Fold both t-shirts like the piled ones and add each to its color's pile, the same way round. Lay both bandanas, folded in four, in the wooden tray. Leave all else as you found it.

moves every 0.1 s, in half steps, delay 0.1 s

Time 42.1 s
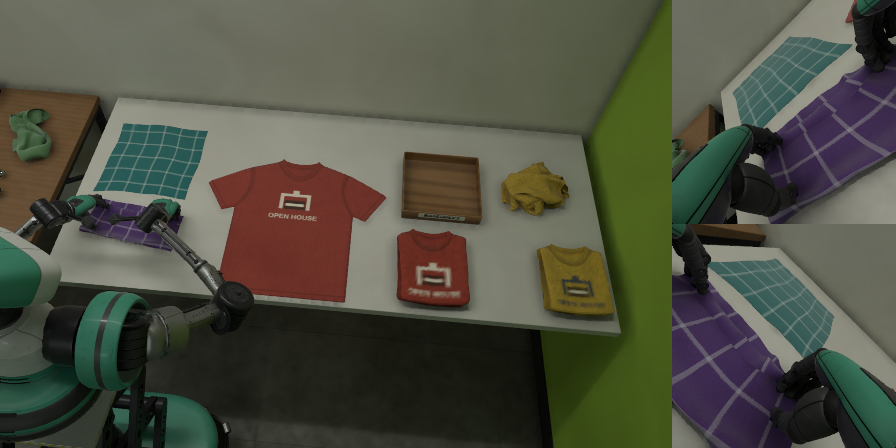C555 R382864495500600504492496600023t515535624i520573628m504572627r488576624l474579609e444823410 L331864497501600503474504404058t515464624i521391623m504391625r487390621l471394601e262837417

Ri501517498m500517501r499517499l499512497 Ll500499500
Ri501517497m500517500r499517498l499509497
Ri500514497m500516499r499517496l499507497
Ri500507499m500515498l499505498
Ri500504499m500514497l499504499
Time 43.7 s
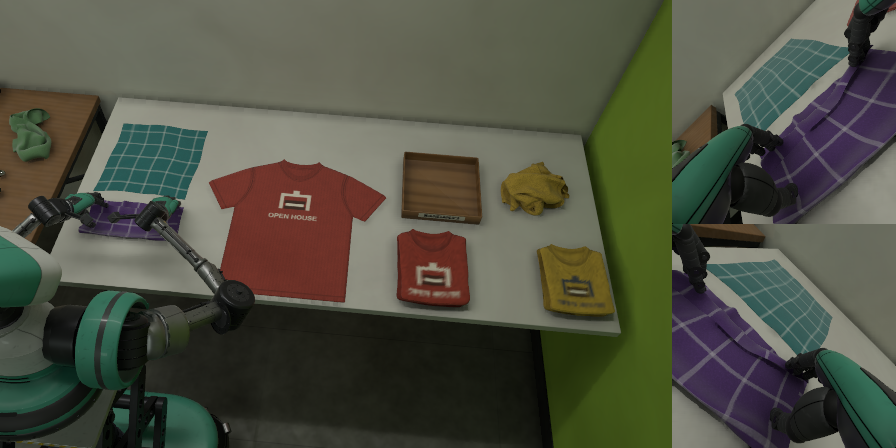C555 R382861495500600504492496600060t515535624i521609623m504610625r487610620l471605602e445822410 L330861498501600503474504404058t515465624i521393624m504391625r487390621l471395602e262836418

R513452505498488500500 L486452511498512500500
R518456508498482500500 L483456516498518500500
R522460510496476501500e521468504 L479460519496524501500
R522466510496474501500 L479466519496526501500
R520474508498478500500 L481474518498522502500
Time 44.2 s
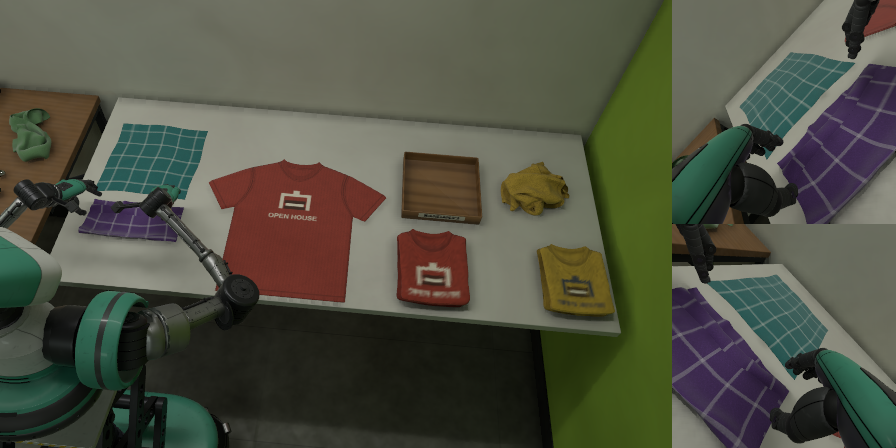C555 R386850497500600502480498598060t515534624i521609623m504610625r487610620l471605602e448817411 L327850501501600502462502407058t515465624i521393624m504391625r487390621l471395602e259831422

R515484505498482498500 L486482513498516502500
R511486504498488500500 L491488508498512500500
R507492503500494500500 L495494503
R502498502500498500500
hold
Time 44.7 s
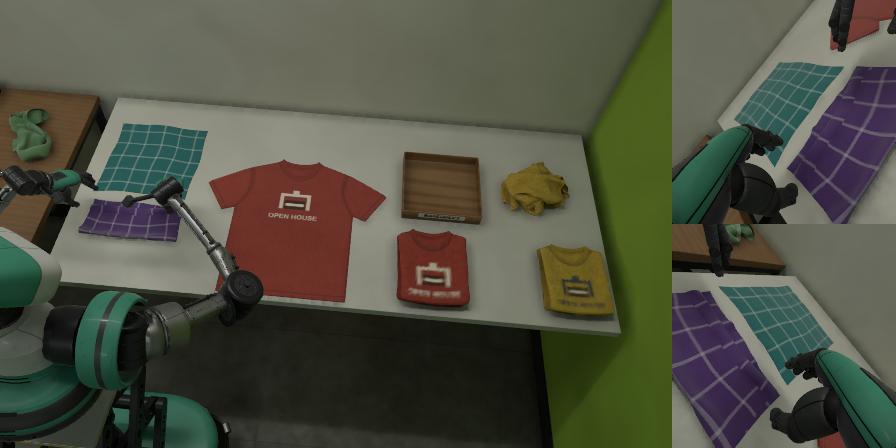C555 R390845498500600500467500594060t515534624i521609623m504610625r487610620l471605602e451813412 L323846504500600500450500413058t515465624i521393624m504391625r487390621l471395602e257827425

hold
R499502494500504500500t500485500i500495502m500494500r500494501l501497502 L501502496502498500500t500515500i500504501m500506500r500506501l501503501
R498504488502508500500i500489502m500488500r500488501l501493504 L502504489502494500500t500516500i500509502m500511500r500511501l501507504
R496508482502512500500i500487502m500486500r500485501l501491505 L501506484502488500500i500513501m500513500r500514501l501510505
R495510478502514502500i500488500m500487500r500487500l500491504 L502508479502484500500m500513500r500512500l500511504
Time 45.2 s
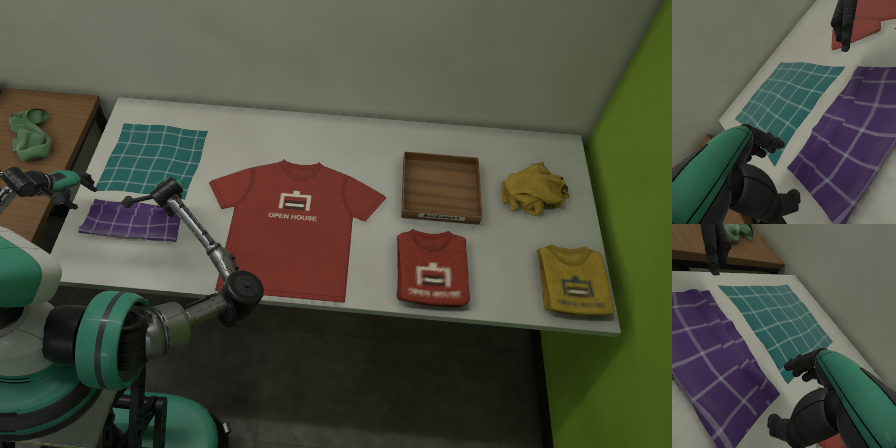C555 R389846498500600501469499595065t515524624i521603625m504603625r487603621l472602603e451813411 L323846503500600501452501413062t515475625i521400626m504397625r487396621l473400605e257828424

R495512477502516502500i500488500m500487500r500487500l500490504 L501512477502484500500i500505498m500512500r500512500l500511503
R495512477504516501500i500488500m500488500r500487500l500492503 L501514477502484498500i500507499m500512500r500512500l500510501
R495514478504516499500i500488500m500488500r500487500l500490501 L502514479504484497500i500511500m500512500r500512500l500511500
R495516478502516500500i500488500m500488500r500489500l500487500 L502514479504486499500i500512500m500512500r500512500l500505500
R494516481502514500500t501508499i500497500m500499500r500498500l500494500 L502516481502488500500t500502500i500503500m499500500r500504500l500501500
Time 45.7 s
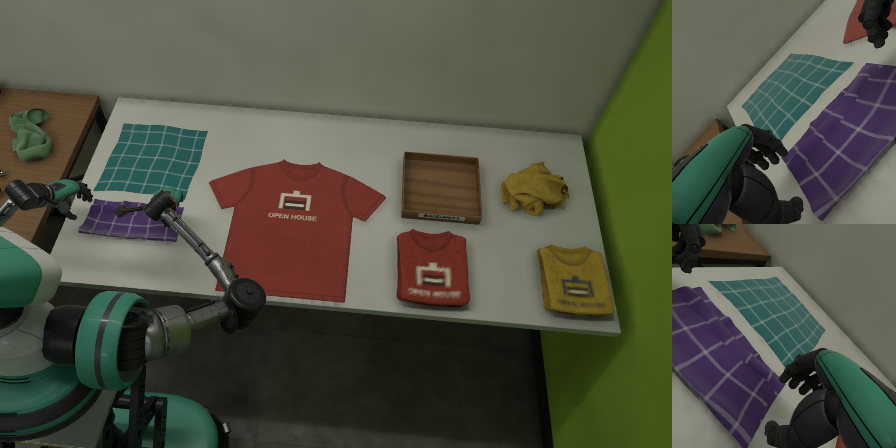C555 R388849492499600504482496598048t515519624i521582625m504583625r487581621l472587610e452816407 L324849498502600503464503407050t515481624i521415625m504417625r487417622l473418609e256831420

R494518483502512500500t500499500i500499500m500499500r500499500l500501500 L503516483502488500500t501490498i500503500m500501500r500502500l500501500
R495520487502510500500t500499500i500498500m500499500r500498500l500498500 L503520485502490500500t500501500i500502500m500502500r500502500l500503500
R496522489t501511498i500490499m500493499 L502522489500494500500t500501500i500505500m500505500l500503500
R496524493500502500500t500498500i500498500m500499500l500499500 L503526493500496500500t500501500i500502500m500501500
R497524496i500501500m500499500l500499500 L501526496t501485497i500508499m500502499r500501500
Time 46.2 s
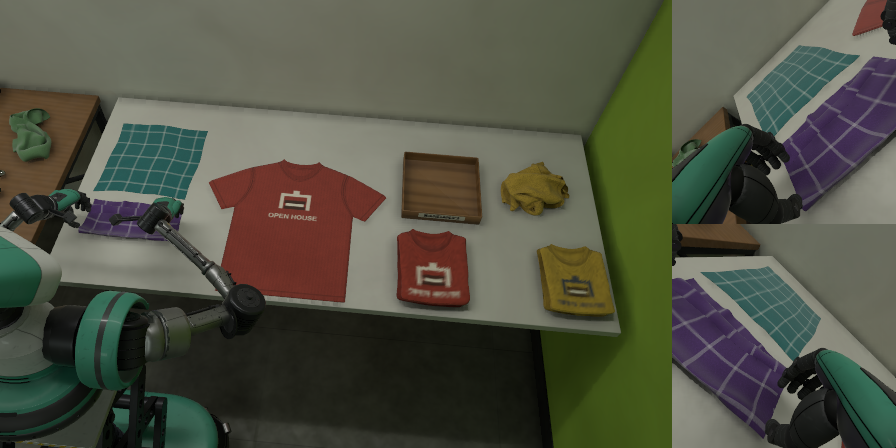C555 R387854488500600505491495599037t516523624i521574625m504576625r487575621l472578609e452819405 L324854494502600505473505404041t515479624i521422625m504423625r487424622l473422609e255834415

R500526498 L502526498t500501500i500502500m500502500
R500526498i500501500 L500526498
R500526500 L502524500
R498524500 L502524498
R500524498 L502522498
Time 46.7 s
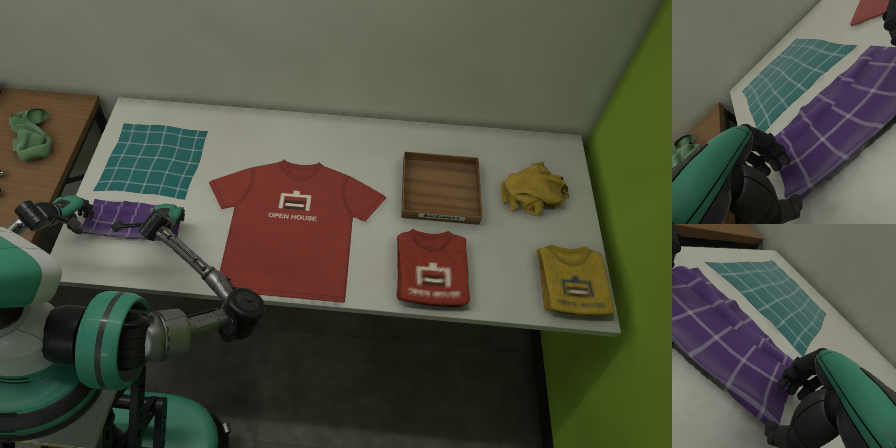C555 R386860487500600505491495599041t515519624i521574625m504575625r487575621l472577609e451821403 L325860493502600505474505404038t515479624i521426625m504426625r487425622l473423609e256836413

R500520498 L500520500
R500514500 L500514500
R500510500500502500500 L500512500
hold
Rt500501501
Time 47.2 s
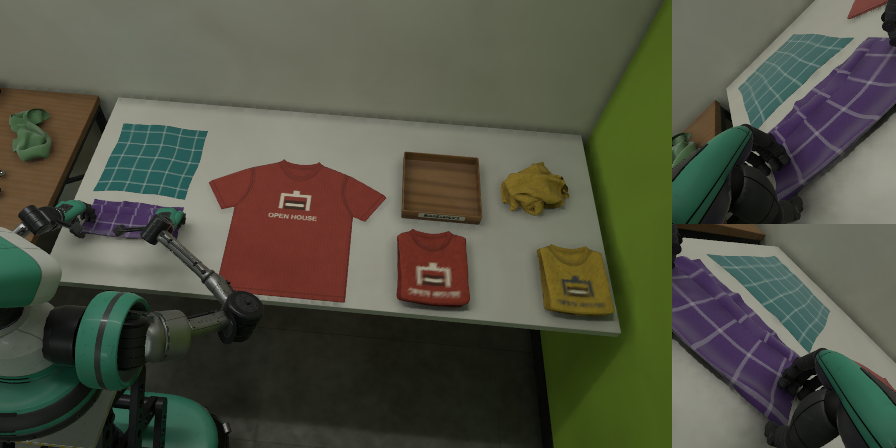C555 R386864487500600505492495600041t515519624i521574625m504575625r487575621l472577609e451822403 L325864493502600505474506404039t515480624i521426625m504426625r487425622l473423609e256837411

Rt500500501 Lt500501501
hold
Rt500502500i500497500m500498500r500497500l500497500 Lt500499500i500503500m500502500r500503500l500503500
Rt500505500i500495500m500496500r500495500l500495500 Lt500496500i500505500m500505500r500505500l500505500
Rl500495500 Lt500495500i500505500r500505500l500505500
Rt500505500i500495500m500496500r500495500l500495500 Lt500496500i500505500m500505500r500505500l500505500
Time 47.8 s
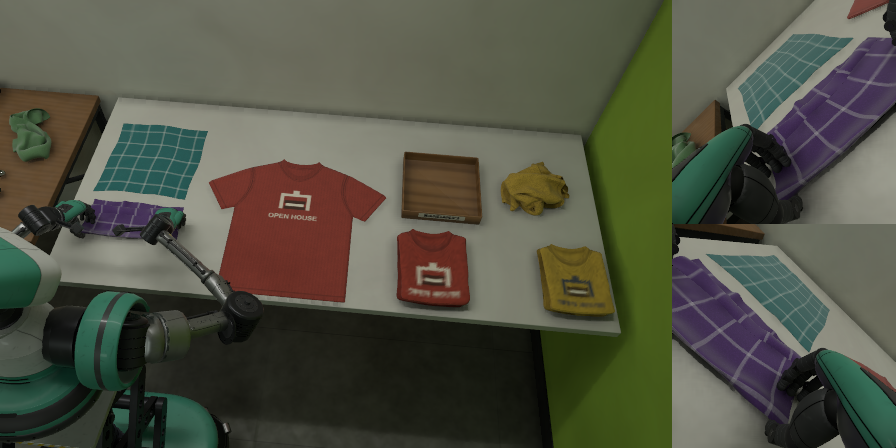C555 R386864487500600505492495600036t515520625i521571625m504572625r487571621l472573609e451823403 L325864493502600505474505404035t515479624i521429625m504429625r487429622l473426609e256837412

Rt500505500i500495500m500496501r500495500l500495500 Lt500495500i500505500m500505500r500505500l500505500
Rt500506500i500495500m500496501r500495500l500495500 Lt500495500i500505500m500505500r500505500l500505500
Rt500506500i500495500m500495500r500495500l500495500 Lt500494500i500505500m500505500r500505500l500505500
R500508502t500507500i500495500m500494500r500495500l500495500 Lt500494500i500505500m500505500r500505500l500505500
Rt500508500i500495500m500494500r500495500l500494500 Lt500493500i500505500m500505500r500505500l500505500
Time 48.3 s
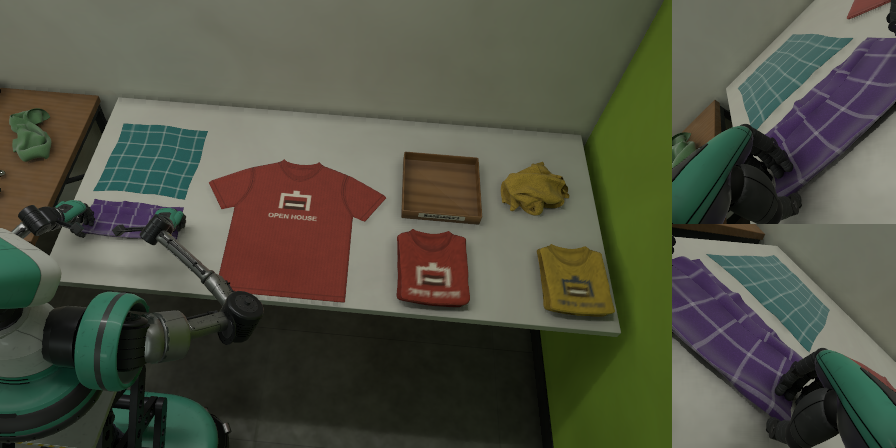C555 R386864487499600505492495600026t515524625i521563625m504566625r487563621l472566609e451823403 L325864493502600505474505404023t515476625i521437626m504437625r487436622l472434609e256837412

Rt500508499i500495500m500495500r500495500l501494500 Lt500493500i500505500m500505500r500505500l500505500
Rt501510499i500495500m500494500r500495500l501494500 Lt500493499i500506500m500505500r500505500l500505500
Rt501509499i500495500m500494500r500495500l500494500 Lt500492499i500506500m500505500r500506500l500505500
Ri500494500m500494500r500495500l500495500 Lt500493499i500506500m500505500r500506500l500505500
Rt500507500i500494500m500494500r500495500l500495500 Lt500494500i500506500m500505500r500506500l500505500
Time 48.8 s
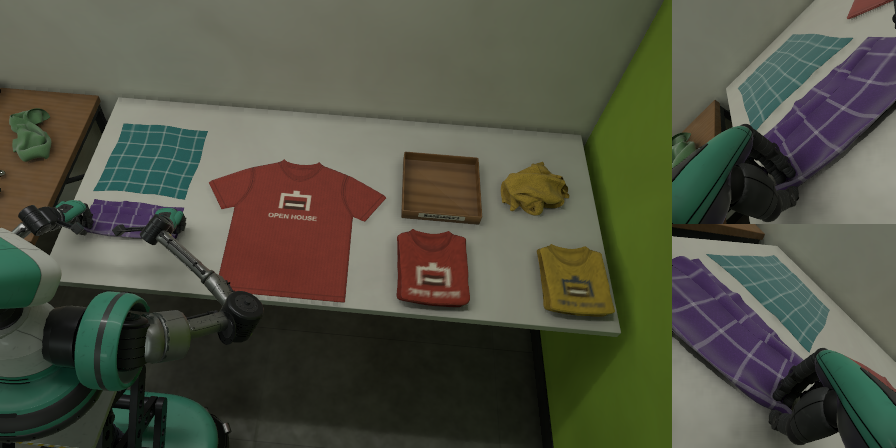C555 R386864487500600505492495600009t515533625i521556626m504556626r487555622l472556609e451823403 L325864493502600505474505404007t515467624i521445626m504445625r487445622l472442609e256837412

Rt500507499i500494499m500494499r500495500l500494500 Lt500495500i500506499m500505500r500506500l500505500
Rt500508499i500493498m500494499r500495500l500495500 Lt500494500i500506499m500505500r500506500l500505500
Rt500508499m500495499r500495500 Lt500492500m500506500l500505500
Rm500496500 Lt500491499
Rt501511497i499495499m500497499 Lt501487496i499506498m500504498
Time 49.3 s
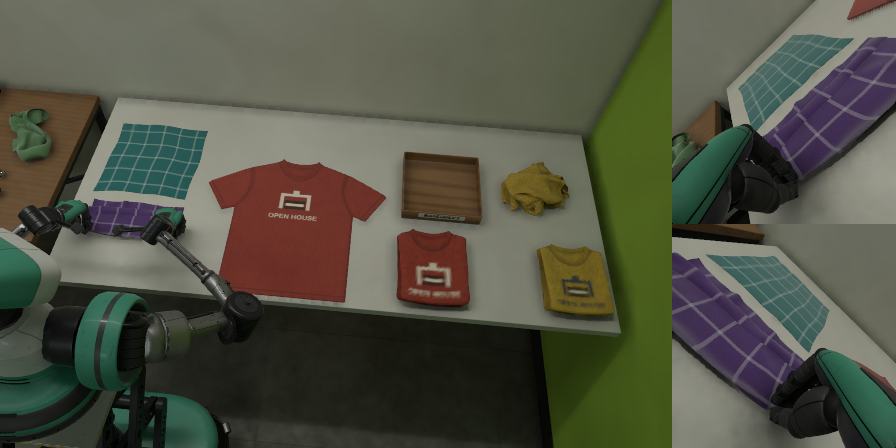C555 R386864487499600505492495600000t515536626i522550625m504550626r487548622l472549609e451823403 L325864493502600505474506404000t514465626i521451625m504450627r487453622l472450609e256837412

Rt503527489i498486495m501492496 Lt503471488i498514494m501509495
Rt505540479i497479490m501489494 Lt506458477i497522489m501512492
Rt506544475i496477488m502487493 Lt506455475i497523488m501513492
hold
Rt506543476
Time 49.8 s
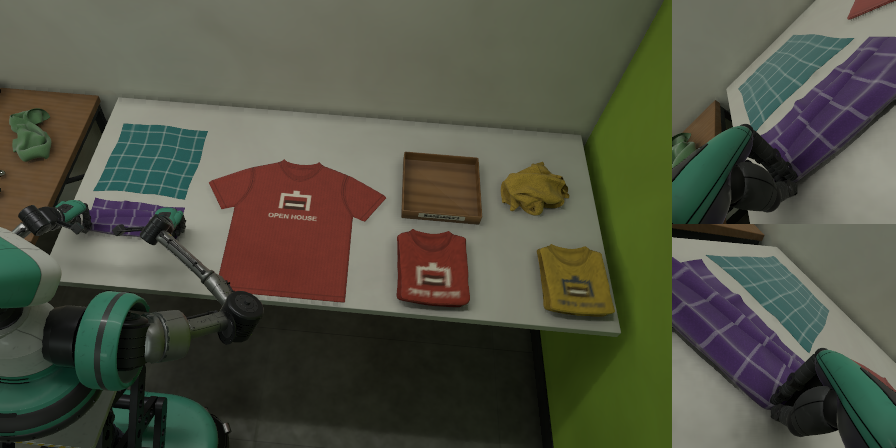C555 R386864487499600506492494600000t515539625i522550626m503546625r487547622l472549609e451823403 L325864493502600505474506404000t515462625i521451625m506451626r487453622l472451609e256837412

Lt506458476
hold
Ri496476487
hold
Ri496475487
Lm500512493
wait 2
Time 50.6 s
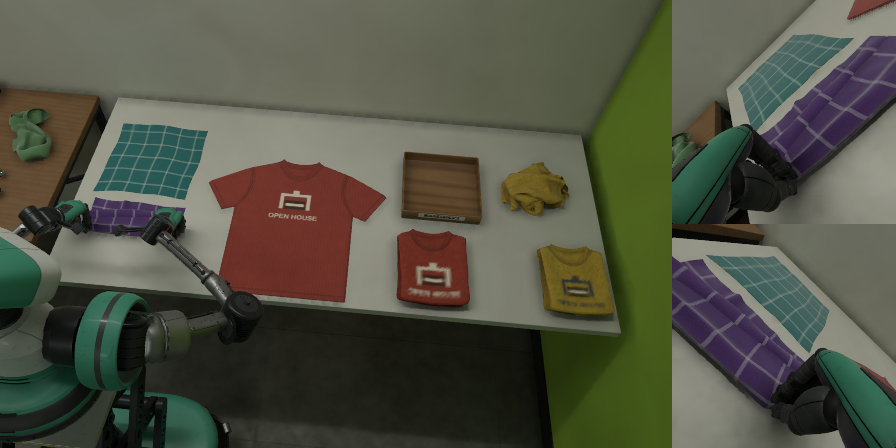C555 R386864487499600506492494600000t515540625i522551626m503546625r487547622l472549609e451823403 L325864493502600506474506404000t515461625i522450626m505452625r487453622l472451609e256837411

hold
Li496525487
hold
hold
Lt506459476
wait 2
R502498502 L498496502
R502486502e505488505 L499482504
R501466506 L499462506
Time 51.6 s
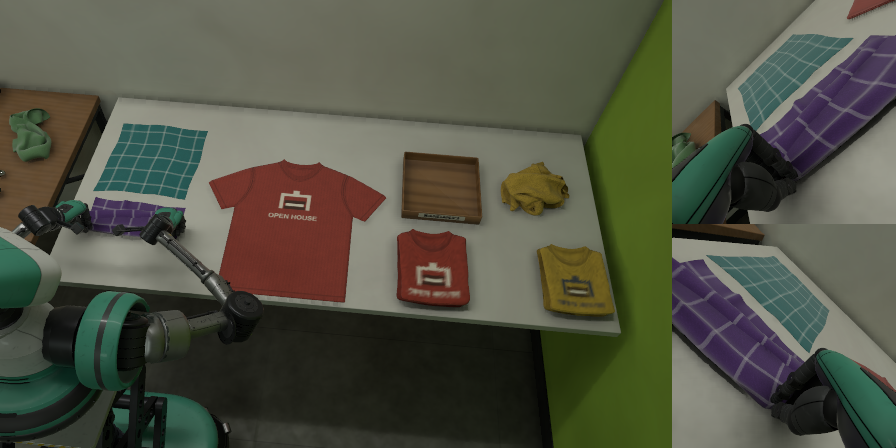C555 R386864487499600505492495600000t515540625i522551626m503546625r487547622l472549609e451823403 L325864493502600505474505404000t515460625i522450626m503454624r487453622l472451609e256837412

R502446508 L500446508
R500438510 L502440510t506459477
R500436512 L502438512
R501438516502498500500 L501438516502500500500
R502438518504498501500 L502438518
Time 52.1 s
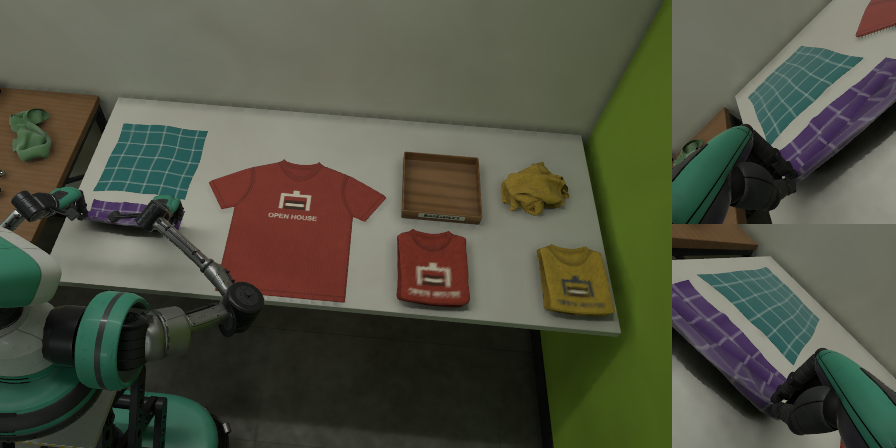C555 R387850490500600505492495600000t515540625i522551626m503546625r487547622l472549609e451818406 L325850496502600505474506404000t515459625i522449626m503454624r487453622l472451609e257834417

R502440520506500501500 L502440520504500499500
R502440520506500501500 L503440522506500499500
R501442522506500501500 L501442524508500498500
R501442526508500500500 L501444524510500498500e503478526
R503450524508500500500 L501450524510500498500
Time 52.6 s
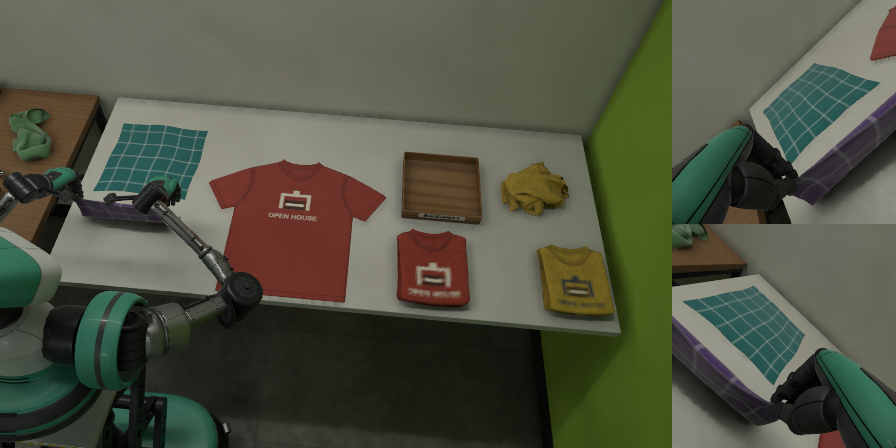C555 R387835496499599511492489599000t515540625i522551626m503546625r487547622l472549609e450814411 L326835502503599510474511404000t515459625i522449626m503454624r487453622l472451609e260830424

R503454524511500502500 L501454524508500498500
R502464518 L502464520505500497500
R501474514506500501500 L501474514505500497500
R502486508 L502486508
hold
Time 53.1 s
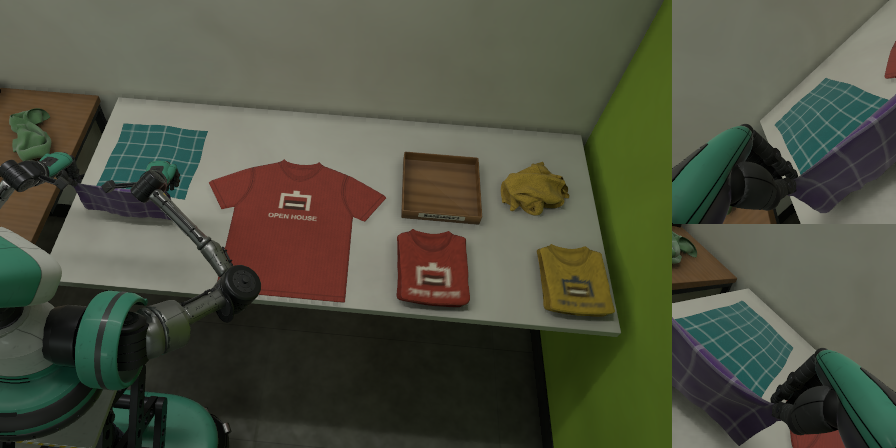C555 R387826501498599517492483598000t515541625i522551626m503546625r487547622l472549609e449812414 L326826507505599516474517405000t515459625i522449626m503454624r487453622l472451609e261826429

L500498500
hold
hold
hold
hold
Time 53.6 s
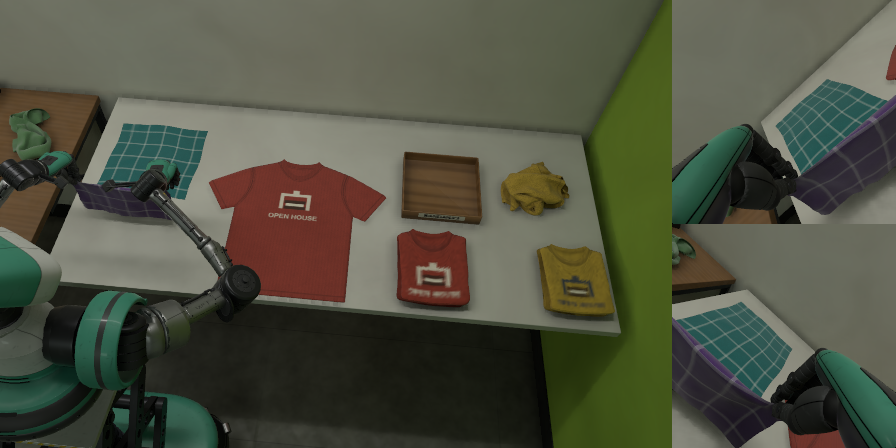C555 R388826501498598517492483598000t515541625i522551626m503546625r487547622l472549609e449812415 L326826507505599516474517405000t515459625i522449626m503454624r487453622l472451609e261826429

hold
hold
hold
hold
hold
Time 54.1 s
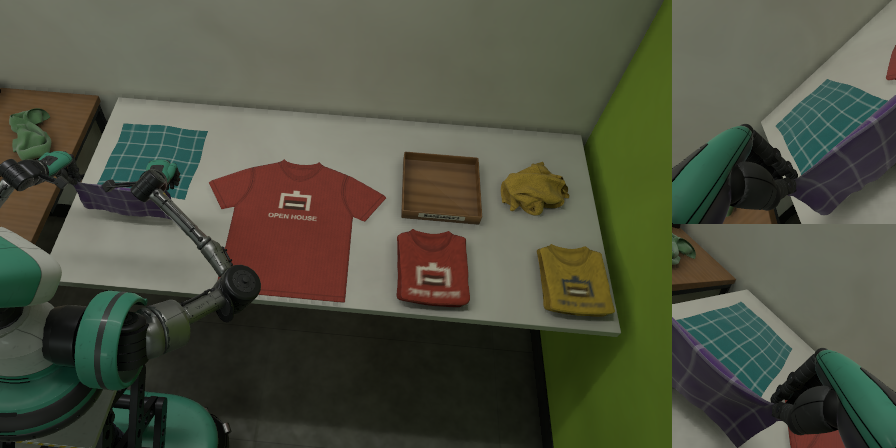C555 R388826501498598517492483598000t515541625i522551626m503546625r487547622l472549609e449812415 L326826507505599516474517405000t515459625i522449626m503454624r487453622l472451609e261826429

hold
hold
hold
hold
hold
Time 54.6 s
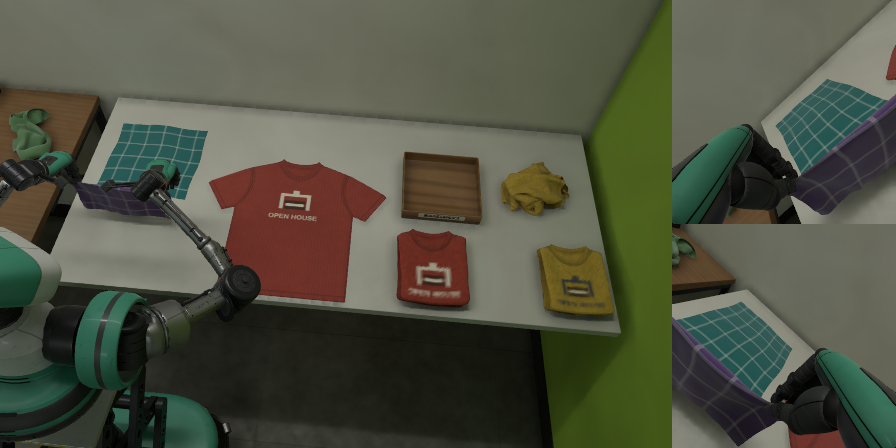C555 R388826501498598517492483598000t515541625i522551626m503546625r487547622l472549609e449812415 L326826507505599516474517405000t515459625i522449626m503454624r487453622l472451609e261826429

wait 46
R500498500
hold
hold
hold
hold
hold
hold
hold
hold
hold
hold
hold
hold
hold
hold
hold
hold
hold
hold
hold
hold
hold
hold
hold
hold
hold
hold
hold
hold
hold
hold
hold
hold
hold
hold
hold
hold
hold
R499508496e505496497 L499508494
R500520490 L500518490
R498532482 L499532484
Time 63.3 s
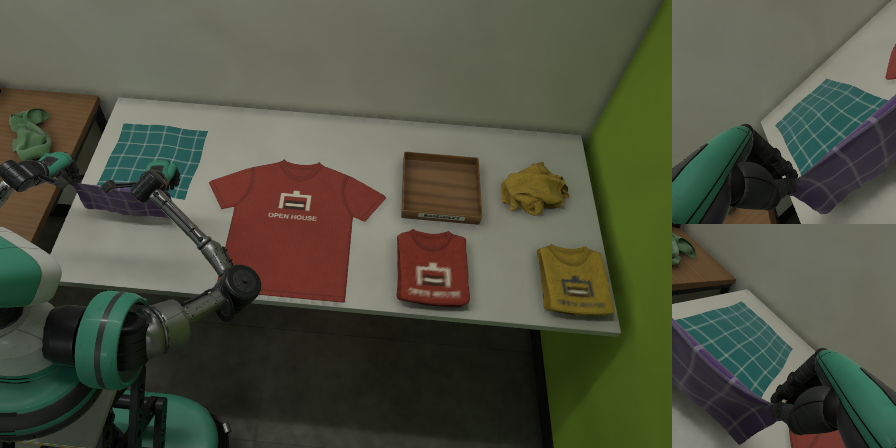C555 R387827501498598517492483598000t515541625i522551626m503546625r487547622l472549609e449811414 L326827507505599516474517405000t515459625i522449626m503454624r487453622l472451609e261826429

R497540478 L497540478
R497546474 L497544474
R499546474 L498544472
R498544472 L498544470
R498542470502500500500 L498542470
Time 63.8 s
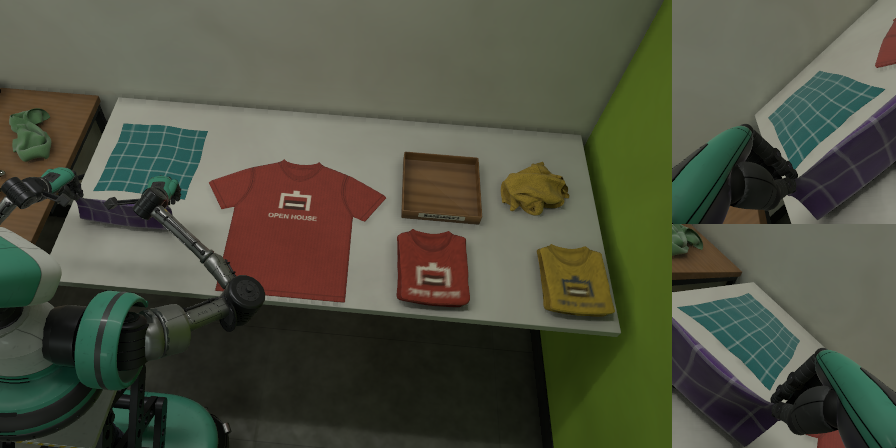C555 R387837495498598517492483598000t515541625i522551626m503546625r487547622l472549609e452815409 L326837501505599516474517405000t515459625i522449626m503454624r487453622l472451609e258830422

R497542468 L498542470502500500500
R497540468502500500500 L497540468
R497540468502500500500 L495540466504500499500
R497538466502500500500 L497538464
R497538464504500499500 L496538462502500500500
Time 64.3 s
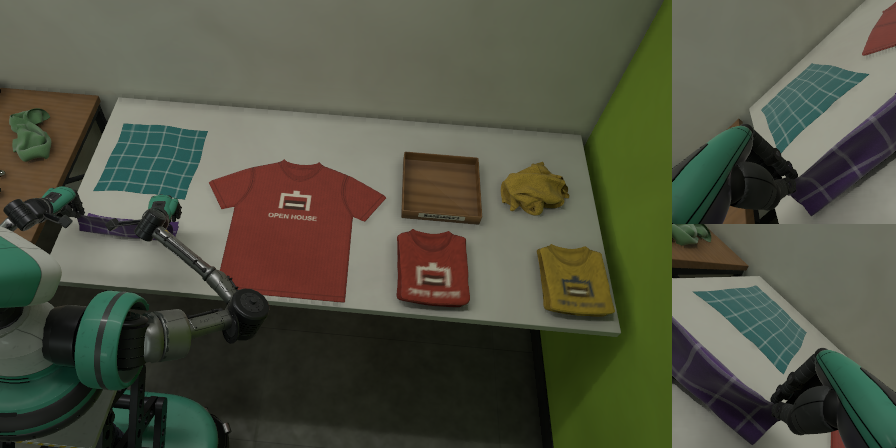C555 R386848487498598519492481598000t515541625i522551626m503546625r487547622l472549609e454818402 L325848493505598519474519405000t515459625i522449626m503454624r487453622l472451609e253834412

R499536464 L496536462502500500500
R498536462504500501500 L496534462504500499500
R498534460504502501500e514502470 L496534460504500499500
R495534458 L495532458504500499500
R497532458504500499500 L495530458504500499500
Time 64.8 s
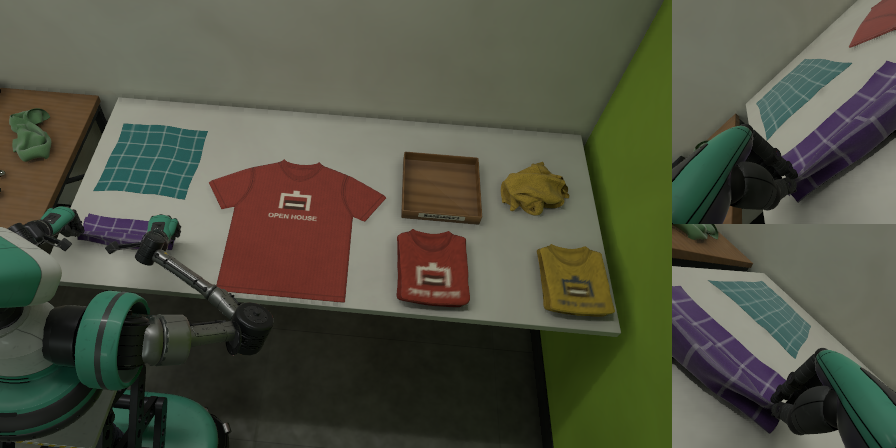C555 R385857477498597523492477597000t515541625i522551626m503546625r487547622l472549609e457820394 L324857483506598521475522406000t515459625i522449626m503454624r487453622l472451609e248836402

R496528462504500499500 L496526462504500499500
R499522465504500499500 L497522466504500499500e481492467
R499516474 L499516474
R498512480502500500500 L498512482502500500500
L500508490
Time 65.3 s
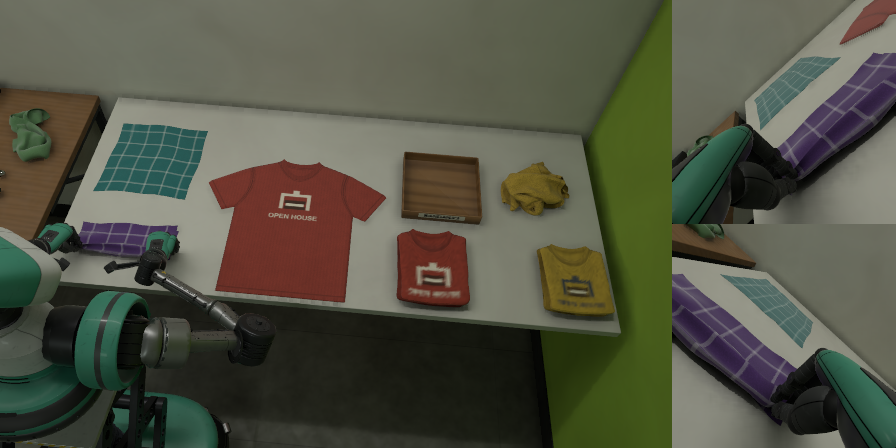C555 R384862469498597525492475596000t515541625i522551626m503546625r487547622l472549609e459821387 L323862474507597524475525407000t515459625i522449626m503454624r487453622l472451609e243835393

L499502496
R502500500
hold
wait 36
R500500500498500500500 L500500498498500500500
R500502498494500501500t504530485i498483492m502497496r500506501l499505501 L500502498495500503500t504471484i497517492m501503497r500494500l499495501
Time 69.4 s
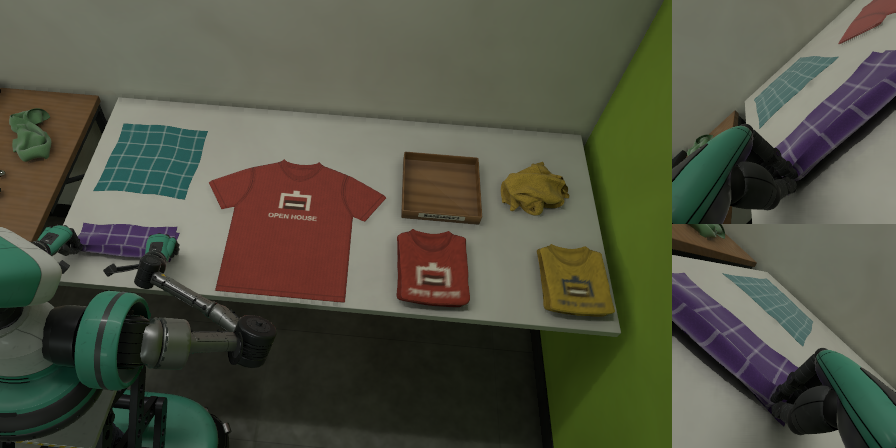C555 R384863468498597525492475596000t515541625i522551626m503547625r487547622l472549609e460821386 L323863473507597525475526407000t515459625i522449626m503454624r487453622l472451609e243835391

R500502498492500500500t501504496i499503499m501511500r500514501l498516501 L500502498493500504500t501496497i499495500m501488501r499487501l498486501
R500500498492500500500t500483500i500517500m500522500r499520500l499521500 L500502498490500502500t500517500i499483500m500475502r499480500l500480501
R500500498492500500500t500478501i502518500m501519500r500520500l501516499 L500500498492500502500t500522500i499480499m501480501r500481500l501480499
R499500496492500500500t500478501i501517499m501516500r501511499l501508499 L500498498492500502500t500522501i499482499m501483500r501488499l502488499
R499500496491500498500t500491500i501507499m501507500r501506499l501506499 L502500498492500502500t500509500i500492499m501494499r501493499l501494499
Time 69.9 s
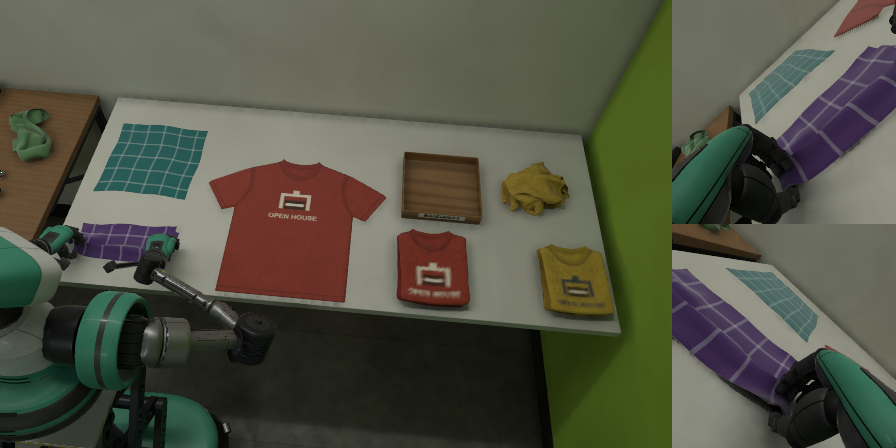C555 R384863467498598519492481598027t515527624i521569626m504568625r487569622l472570610e459821387 L323863473505598518474519405028t515474624i521431626m504432626r487432622l472429610e244835394

R499500496492500500500t500495500 L500500498492500502500t500502500i500499500
R500500498494500499500r500502500 L500500498494500501500t500499500r500498500
hold
R498500500
hold
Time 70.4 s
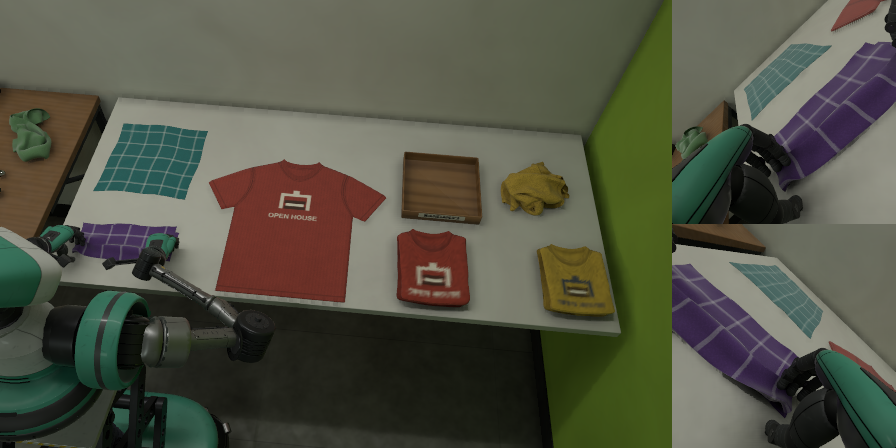C555 R384863466499599514492486599038t515520624i522573625m504573625r487573621l472575609e459821389 L323863472504599513474514404036t515479624i521428625m505427625r487427621l472425609e245835395

R500498500 L500496500
R502488498 L500486500
R502472498t500500501 L498472498
R504452497500498500500t500501500 L495454497500502500500
R506440499498494500500 L494440499498506502500
R508438500496484501500 L495436507496516503500
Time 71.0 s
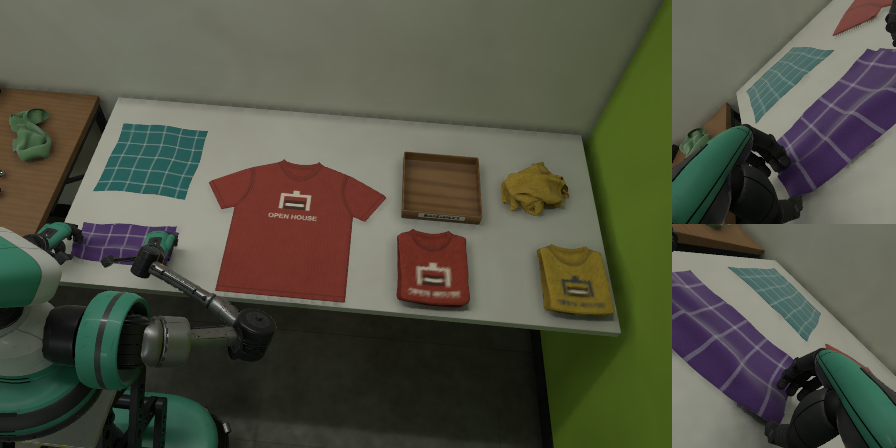C555 R385858466499599514492486599038t515520625i522573625m504573625r487573621l472575609e459819390 L322858472504599513474514405036t515479624i521428625m505427625r487427621l472425609e244834397

R509442504494474499500 L496444511495526503500
R507452505494468499500 L497456515494532501500
R505464505494466499500 L497466517492532502500
R505474505493466497500 L497474517493532504500
R506480507491468498500e510472508 L497480517493532504500
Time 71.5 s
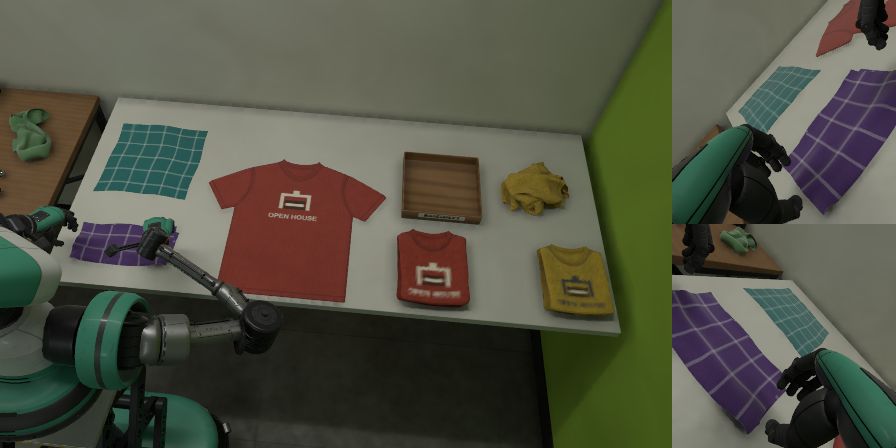C555 R386846466498600509471491595037t515521624i522573625m504573625r487573621l472575609e464811390 L321846474504600508454509412036t515479624i521428625m505427625r487427621l472425609e241828405

R504486509491468498500 L499486516495534503500
R504488507493468497500 L500488518495534503500
R501492506496470499500 L499492516495530505500
R503494505496474499500 L501496514497526505500
R503496505496480499500 L502498510496520503500
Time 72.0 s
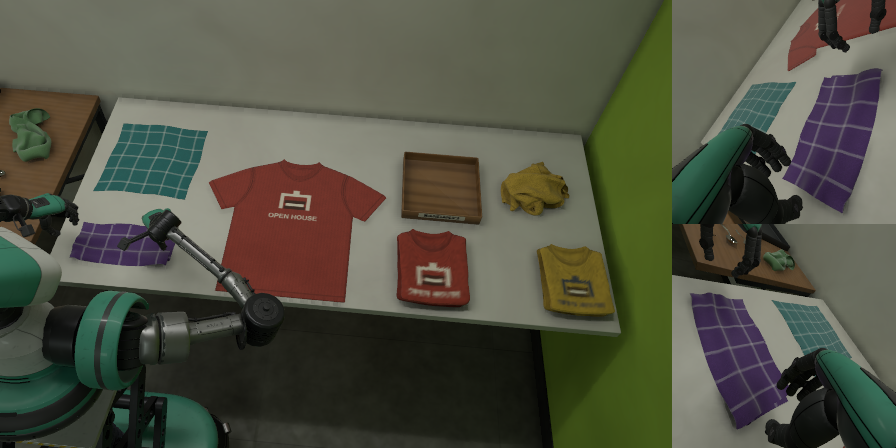C555 R388842468499600502445497584037t515521624i522573625m504573625r487573621l472575609e465806393 L321842479502600502430502428036t515479624i521428625m505427625r487427621l472425609e241824412

R501498504498486498500 L502498508498514500500
R500500502500492498500
R500500500 L500500500500502500500
hold
hold
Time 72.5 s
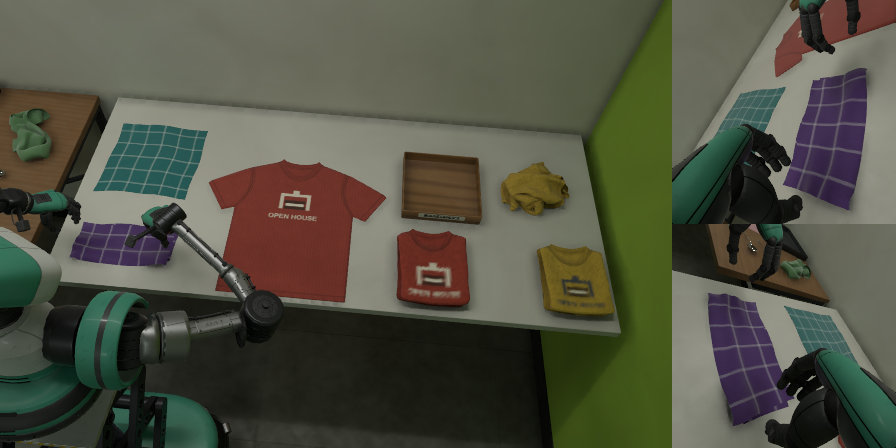C555 R388842469500600500436500577037t515521624i522573625m504573625r487573621l472575609e465806394 L321842480500600500423500436036t515479624i521428625m505427625r487427621l472425609e243824414

R494500509500494500500t500498500i499502500m500502500r500502500l500502500 L505498495500506500500t500502500i500498500m499498500r500498500l500498500
R488500519500486500500 L512500489500514500500
R478500531500476502500t500499500m500501500 L521502481502524500500
R471502539500468502500 L528504476502530500500
R466504544502466502500 L531504473502534498500
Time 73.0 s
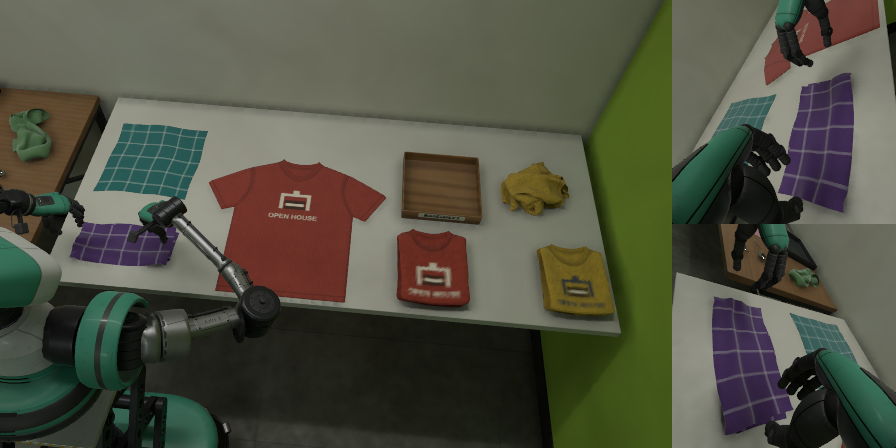C555 R385842474500600500428499569040t515519624i521575625m504574625r487575622l472577609e462808398 L324842477500600501416501446040t515481624i521426625m504425625r487425621l472424609e243824415

R464506544502466502500 L534506475500534498500
R462506541502466502500 L535508474500534498500
R459508537500466502500 L538508476500534498500
R456512534500466502500 L542510477502534498500
R455512530503468504500 L545514478502532498500
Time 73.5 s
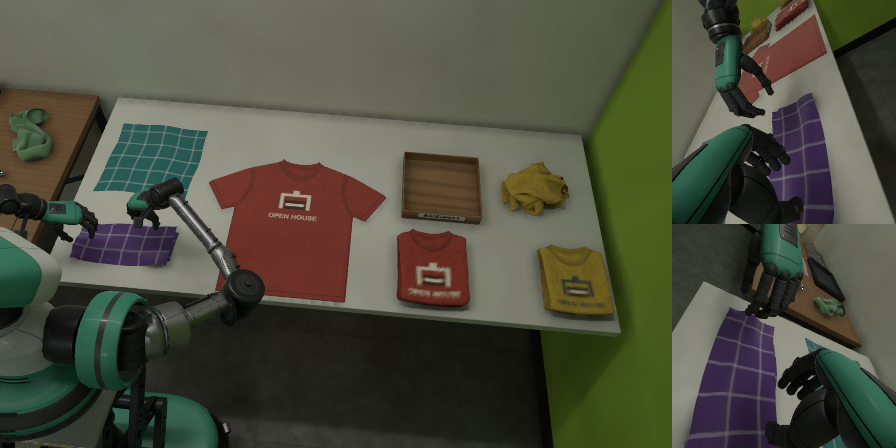C555 R375844484498600500410498544040t515519624i521575625m504574625r487575622l472577609e452812411 L333844471502600501404502474040t515481624i521426625m504425625r487425621l472424609e247825417

R452516522503470504500 L547518482500530498500
R450518515502470502500 L548518486500530498500
R449522509500472502500 L549522488500526498500
R450524506501476504500 L549524490500524498500
R454530505500482502500 L547530490500520498500
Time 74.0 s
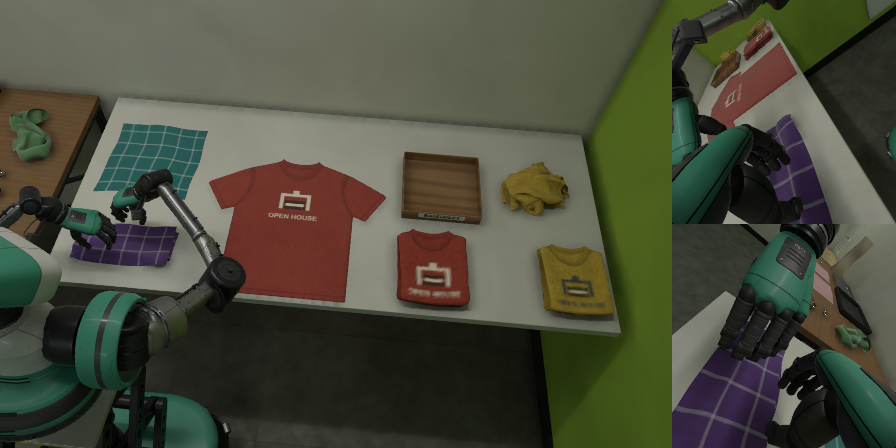C555 R363849489496600500402496519040t515519624i521575625m504574625r487575622l472577609e439814421 L345849467504600500400504499040t515481624i521426625m504425625r487425621l472424609e256829422

R460534504502484502500 L542534493502516498500
R472538504 L526540497502510498500
R486540501500496502500 L512540498
R496534501e496506499 L504532497
R500524500 L502522498
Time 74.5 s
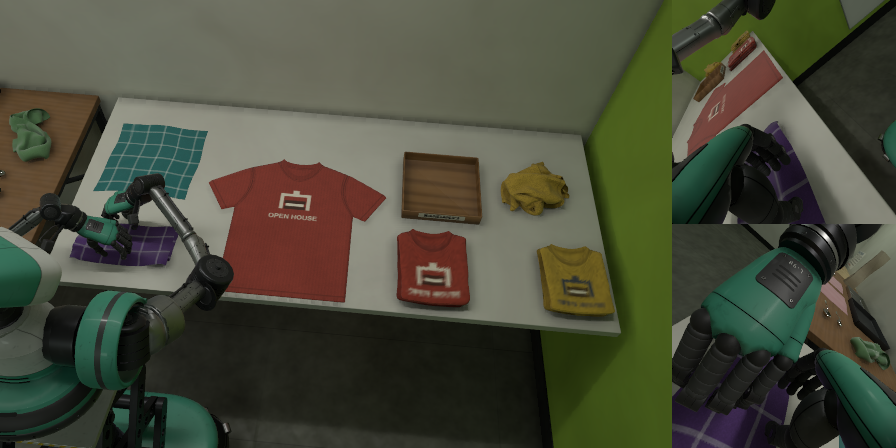C555 R356858490495600500401495509040t515519624i521575625m504574625r487575622l472577609e431817424 L353858466505600499401505509040t515481624i521426625m504425625r487425621l472424609e262832424

L500512500
R500504498
hold
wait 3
R502502500 L500502500
R502504500 L500504500
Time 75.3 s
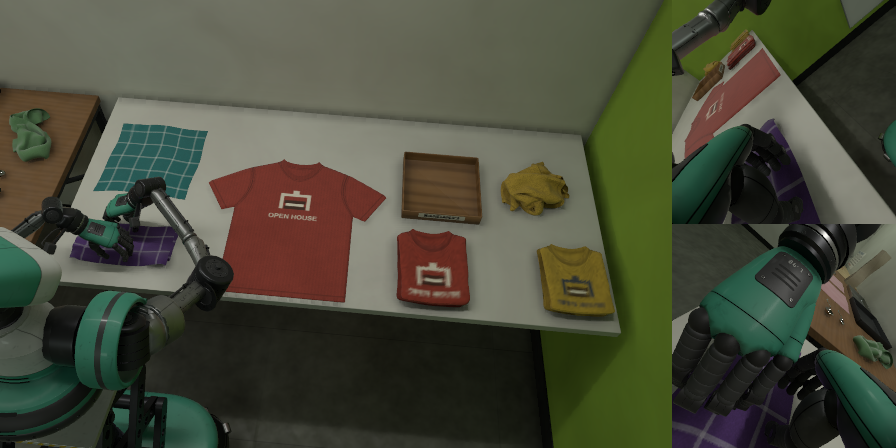C555 R356861490494600501401494509040t515519624i521575625m504574625r487575622l472577609e431818424 L353861466505600500401505509040t515481624i521426625m504425625r487425621l472424609e262833423

R502508500 L500508500
R504510501 L500510500
R504512501 L498512500
R504510501 L498512500
R504510499 L498510500
